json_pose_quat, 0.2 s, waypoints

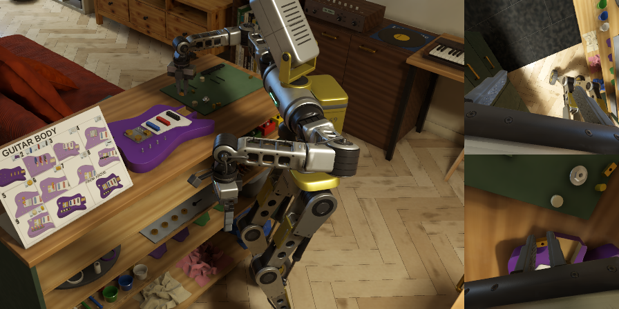R 349 -486 94, 0 0 -100, -88 47 0, 19. L 379 432 236, 0 0 -100, 0 -100 0, 110. Base. Camera 633 1447 1189, -21 -78 -59, -97 23 4
{"right": {"position": [0.349, -0.486, 0.094], "rotation": [0.001, 0.516, -0.857, 0.000], "gripper": 0.019}, "left": {"position": [0.379, 0.432, 0.236], "rotation": [0.000, -1.000, 0.000, 0.000], "gripper": 0.110}, "base": [0.000, 0.000, 0.000]}

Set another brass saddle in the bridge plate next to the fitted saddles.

{"right": {"position": [0.394, -0.425, 0.114], "rotation": [0.002, 0.636, -0.771, 0.000], "gripper": 0.000}, "left": {"position": [0.378, 0.432, 0.236]}, "base": [0.000, 0.000, 0.001]}
